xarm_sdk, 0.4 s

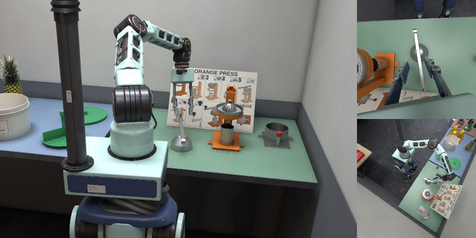R 550 -132 155, -33 -9 -94, -21 98 -2, 50. Base. Camera -994 -190 771, 92 5 -39, 7 -100 4
arm.set_servo_cartesian([550.1, -132.3, 155.4, -178.6, -20.1, -168.5])
arm.set_gripper_position(308)
base.move(0.0, 0.0, 0.0)

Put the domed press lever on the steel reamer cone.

arm.set_servo_cartesian([551.2, -124.5, 150.7, -179.6, -19.7, -174.0])
